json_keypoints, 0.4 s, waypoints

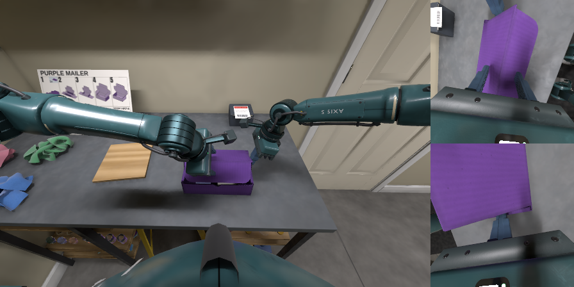R 491 -121 84, 0 27 -96, 100 1 1, 0. L 428 18 149, 43 -28 -86, -89 1 -45, 56. Base. Head 1 43. Camera 110 2 519, 73 1 -68, 2 -100 0
{"right": {"points": [490.8, -154.3, 199.7, 481.2, -121.5, 84.3, 501.2, -121.2, 84.4]}, "left": {"points": [376.2, 51.1, 252.0, 393.7, 18.2, 131.8, 461.6, 17.2, 165.9]}, "base": [0.0, 0.0, 0.000], "head": [0.017, 0.750]}

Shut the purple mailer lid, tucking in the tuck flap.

{"right": {"points": [491.4, -154.2, 190.2, 481.2, -122.4, 74.5, 501.2, -122.2, 74.6]}, "left": {"points": [387.3, 50.0, 227.6, 407.8, 17.3, 107.9, 474.4, 16.3, 143.4]}, "base": [0.1, 0.0, 0.000], "head": [0.015, 0.747]}
